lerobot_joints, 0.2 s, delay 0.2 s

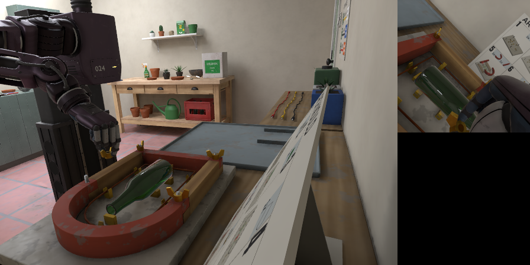R joints 62 87 -85 133 40 -47 55, 396 -274 123, 4 1 -100, 98 18 4, 5, tips 13 27 104, 13 51 105, 6 38 54, -8 36 48, -19 35 44. Torso joints 705. Base. Camera 849 -636 321, -49 82 -29, 87 50 -6
{"j1.pos": 62.4, "j2.pos": 87.0, "j3.pos": -85.5, "j4.pos": 133.2, "j5.pos": 40.2, "j6.pos": -46.7, "j7.pos": 54.6, "grip.pos": 6, "thumb_x.pos": 13.0, "thumb_y.pos": 26.5, "thumb_z.pos": 104.2, "index_x.pos": 13.4, "index_y.pos": 50.7, "index_z.pos": 105.3, "middle_x.pos": 5.7, "middle_y.pos": 37.8, "middle_z.pos": 53.9, "ring_x.pos": -8.2, "ring_y.pos": 35.8, "ring_z.pos": 48.0, "little_x.pos": -18.6, "little_y.pos": 35.0, "little_z.pos": 43.6, "t1.pos": 705.0, "forward.pos": 0.0, "left.pos": 0.0, "turn_left.pos": 0.0}

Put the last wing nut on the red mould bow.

{"j1.pos": 62.4, "j2.pos": 86.7, "j3.pos": -85.4, "j4.pos": 133.4, "j5.pos": 40.0, "j6.pos": -47.3, "j7.pos": 54.9, "grip.pos": 0, "thumb_x.pos": 13.6, "thumb_y.pos": 32.5, "thumb_z.pos": 102.9, "index_x.pos": 14.3, "index_y.pos": 44.2, "index_z.pos": 103.3, "middle_x.pos": 5.7, "middle_y.pos": 37.8, "middle_z.pos": 54.0, "ring_x.pos": -8.2, "ring_y.pos": 35.9, "ring_z.pos": 48.1, "little_x.pos": -18.1, "little_y.pos": 35.2, "little_z.pos": 43.3, "t1.pos": 705.0, "forward.pos": -3.2, "left.pos": -20.2, "turn_left.pos": -4.5}
